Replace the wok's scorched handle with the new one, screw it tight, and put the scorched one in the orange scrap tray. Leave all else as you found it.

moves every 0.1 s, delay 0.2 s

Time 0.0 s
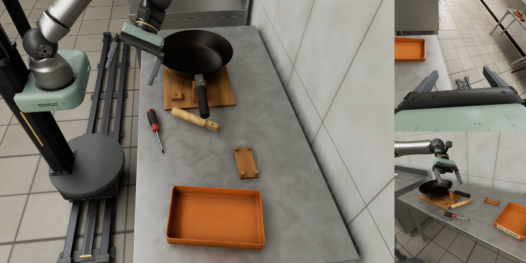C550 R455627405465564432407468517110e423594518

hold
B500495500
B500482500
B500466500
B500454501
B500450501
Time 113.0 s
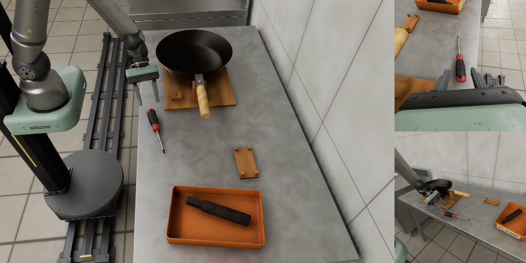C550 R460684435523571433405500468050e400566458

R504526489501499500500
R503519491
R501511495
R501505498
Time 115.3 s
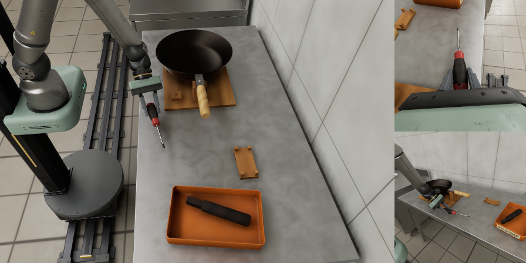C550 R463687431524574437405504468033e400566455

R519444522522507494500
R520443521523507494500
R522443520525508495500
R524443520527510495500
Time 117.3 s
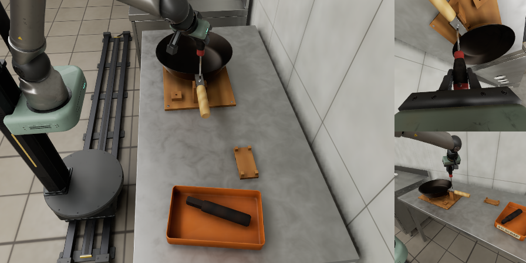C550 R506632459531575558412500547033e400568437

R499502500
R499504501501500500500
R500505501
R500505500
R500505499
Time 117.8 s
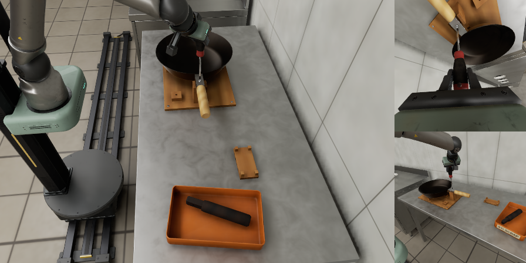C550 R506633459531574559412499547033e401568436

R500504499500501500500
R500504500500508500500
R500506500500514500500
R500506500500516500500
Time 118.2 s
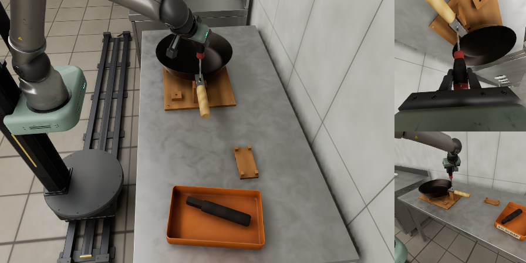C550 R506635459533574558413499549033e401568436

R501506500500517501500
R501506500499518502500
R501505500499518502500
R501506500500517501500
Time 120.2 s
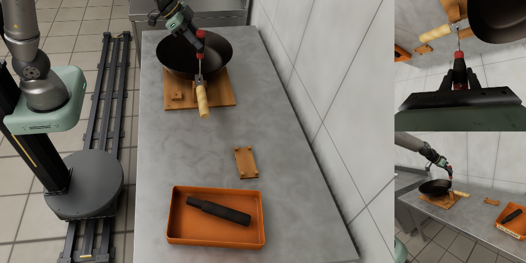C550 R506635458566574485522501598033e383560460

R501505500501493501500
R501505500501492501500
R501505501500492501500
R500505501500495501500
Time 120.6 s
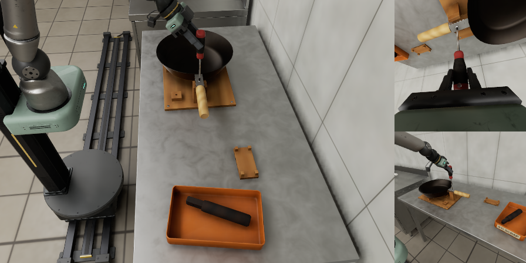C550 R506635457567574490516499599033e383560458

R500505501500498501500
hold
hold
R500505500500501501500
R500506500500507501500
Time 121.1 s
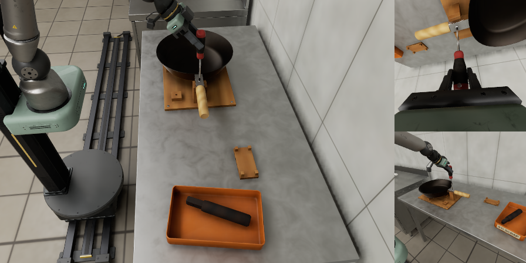C550 R507635458567574494510500600033e383560457

R500506500500514501500
R500506500500517501500
R500506499501518501500
R500506498501520501500
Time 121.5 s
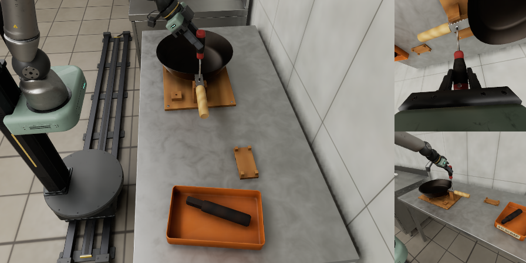C550 R506635458566574486520500598033e383560459

R499506500501520501500
R499505500502521501500
R499505500502519501500
R500505501502512501500
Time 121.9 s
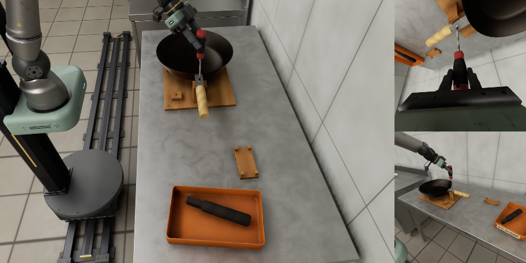C550 R506635457561573470543500590034e386561464

hold
R500505500501498501500
R500505501501493501500
R500505501501491501500
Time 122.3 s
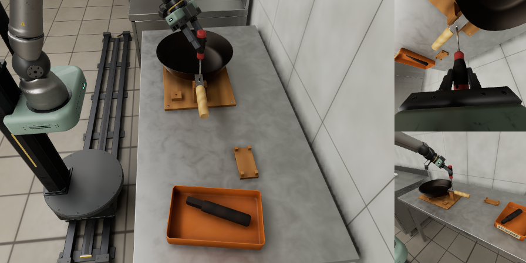C550 R506635457555573461558500582033e389563468

R500505501501491502500
R500505501501494502500
hold
hold
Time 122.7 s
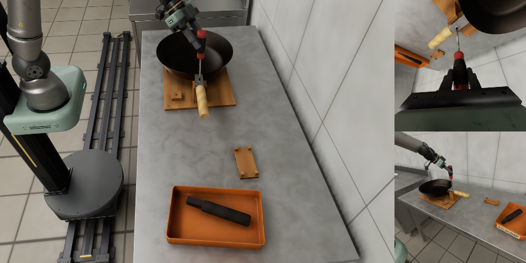C550 R507635457560574468548500588033e387562465

R500501500
R501496499
R501487499
R501479500498498501500
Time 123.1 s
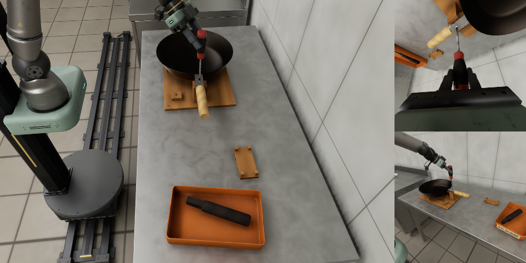C550 R507635457560574470546500589033e387562464

R501479500489490506500
R501485499480481514500
R499500499473473520500
R494517497468468524500
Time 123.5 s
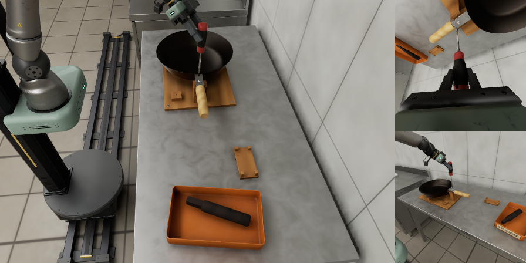C550 R507627457557575467535513593033e387562464

R487531495468466526500
R480540493470466528500
R474547489472468528500
R470552487475470528500
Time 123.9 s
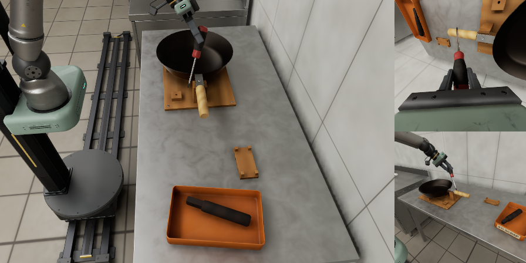C550 R504634456548577458485554583033e391563465

R467552484478472527500
R466550482481474525500
R465549480483476525500
R463547478484477525500
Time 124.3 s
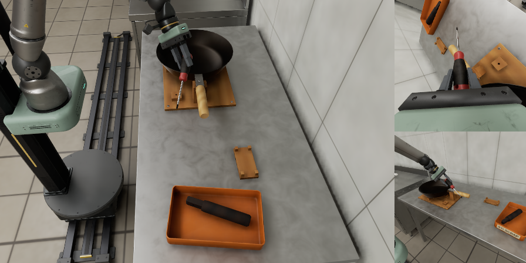C550 R489659449536577447425557532033e394564466

R462544474485478524500
R462540471486479524500
R467533474488482521500
R474527479491486517500
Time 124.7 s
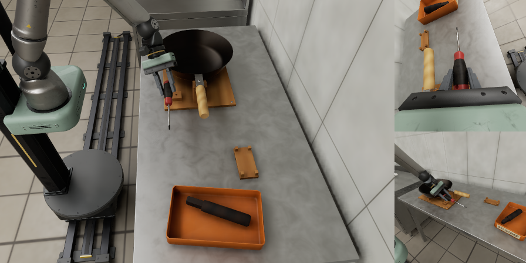C550 R473680438527575439404527490033e400567467

R483521485494491511500
R490519491497495506500
R495518496498498503500
R498518499
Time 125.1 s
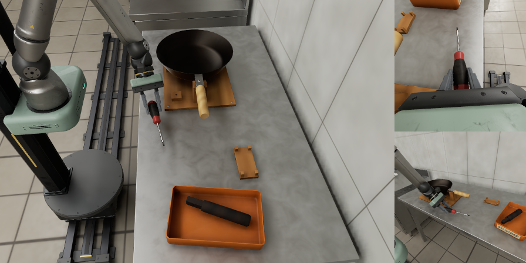C550 R463691429523573435405502469033e406570469

R500512500500500500500
R500505500
hold
hold
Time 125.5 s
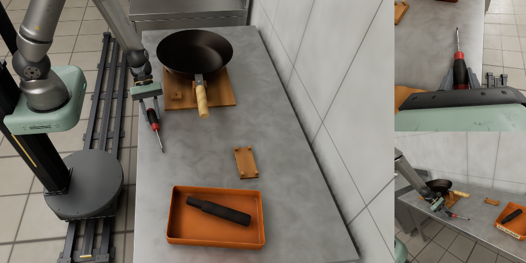C550 R462697429522573435405500468033e410573471

R500500500
hold
hold
hold
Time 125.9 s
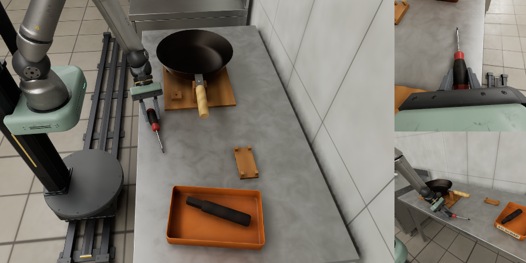C550 R462697429522573435405500468033e410573470

R500500500500500500519
hold
hold
hold
R500496501
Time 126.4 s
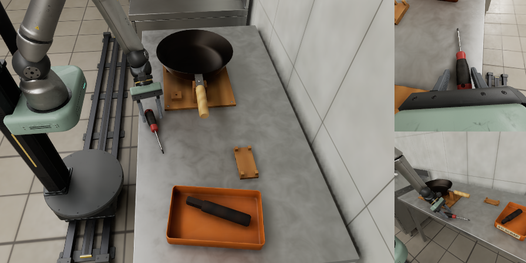C550 R462697429522573435405500468052e410573470

R499485505
R497473508
R495463509
R494456507
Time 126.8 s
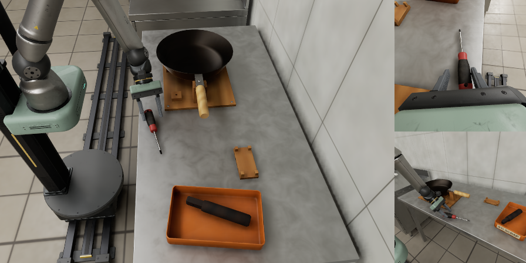C550 R462693430522573435405500468052e404569469

R493449505
R493449504
R493458502
R495470501
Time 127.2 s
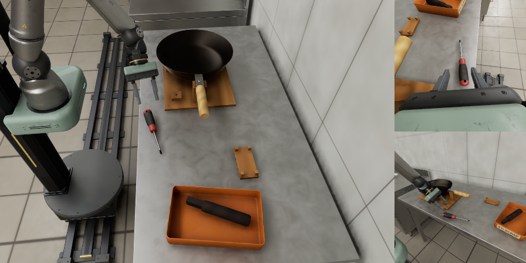C550 R459672433522573435405501468052e384560461

R498484500
R500495500
hold
hold
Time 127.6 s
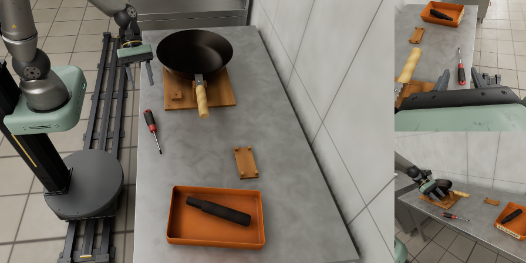C550 R457661434522573435405500468052e377559458

hold
hold
hold
hold
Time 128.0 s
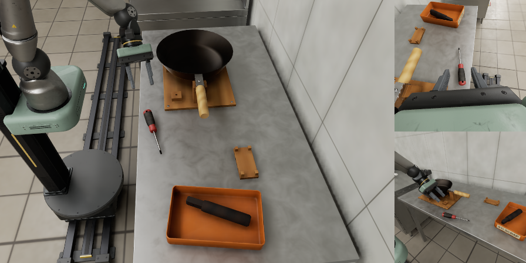C550 R457661434522573435405500468052e377559458

hold
hold
hold
hold
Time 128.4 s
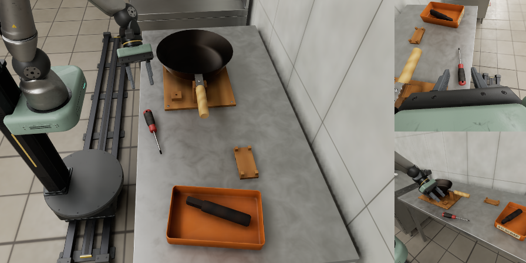C550 R457661434522573435405500468052e377559458

done
